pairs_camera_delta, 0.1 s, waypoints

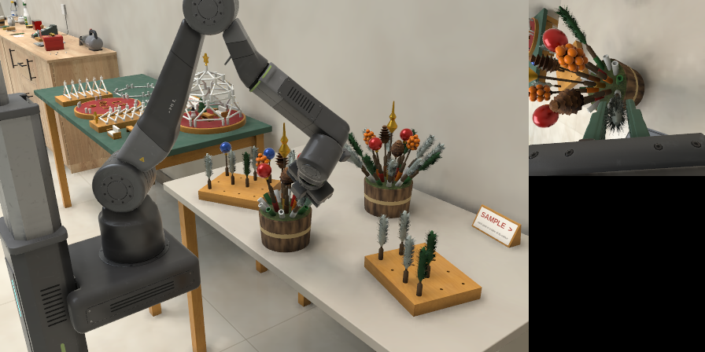R 99 49 1327, -7 38 92, 63 73 -26, 25. Base. Camera 756, -3 -92 -39

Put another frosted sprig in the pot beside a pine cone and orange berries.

position x=+0 y=+1 z=+3 rotation rx=-0.5 ry=+0.4 rz=-0.2 grip=+23 | base forward=+0 left=+0 turn_left=+0.0
